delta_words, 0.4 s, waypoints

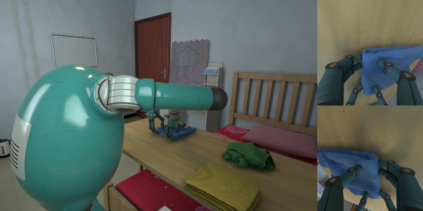R 97 424 985, 7 93 36, -69 31 -65, 36, tips 0 -27 146, 12 26 146, -12 26 147. L 9 424 1068, 36 93 7, 65 -31 69, 36, tips 0 27 145, 12 -26 146, -12 -26 147. Base. Camera 1273, 0 24 97, 100 -1 0

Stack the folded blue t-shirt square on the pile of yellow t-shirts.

R right 1 down 4 away 2 open 1t500500500i500500500m500500500 L right 3 down 6 open 1t500500500i500500500m500500500 B500500500
